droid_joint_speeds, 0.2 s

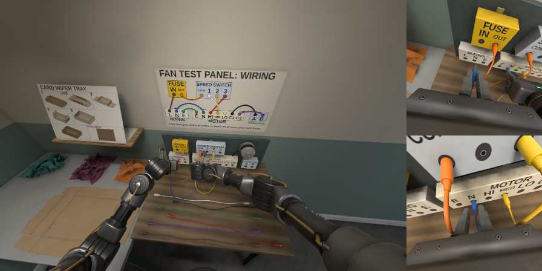R joints 51 -1 -81 59 -12 -64 -86, 671 10 943, 70 -7 -71, -9 -100 0, 21. L joints 19 13 -24 105 -14 -74 -142, 618 173 1038, 71 -6 -70, -8 -100 0, 11. Torso joints 936. Base. Head 0 40. Camera 136 0 1642, 77 0 -64, 0 -100 0

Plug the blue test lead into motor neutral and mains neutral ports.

[-0.15, 0.25, 0.35, 1.05, -0.16, -0.80, -0.13, 0.81, 0.20, 0.08, -0.51, -0.85, 0.59, 0.73, -0.11, 1.00, 0.004, 0.000, 0.000, 0.00, 0.00, 0.00]
